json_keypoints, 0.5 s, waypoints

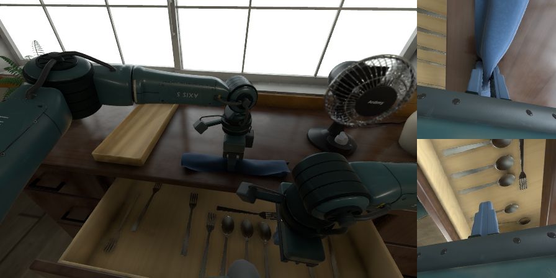R 293 -100 161, 14 0 -99, 99 0 14, 0. L 473 8 169, 0 0 -100, 100 1 0, 13. Base. Camera 114 14 541, 77 13 -62, 16 -99 0
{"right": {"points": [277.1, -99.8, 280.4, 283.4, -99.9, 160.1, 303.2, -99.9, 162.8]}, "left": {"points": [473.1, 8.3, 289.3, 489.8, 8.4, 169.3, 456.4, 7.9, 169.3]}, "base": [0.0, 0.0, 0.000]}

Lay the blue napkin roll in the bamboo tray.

{"right": {"points": [277.2, -99.8, 280.3, 283.6, -99.8, 160.0, 303.4, -99.9, 162.8]}, "left": {"points": [476.6, 17.0, 314.2, 490.0, 17.4, 194.2, 463.2, 16.3, 194.3]}, "base": [-0.1, 0.0, 0.000]}
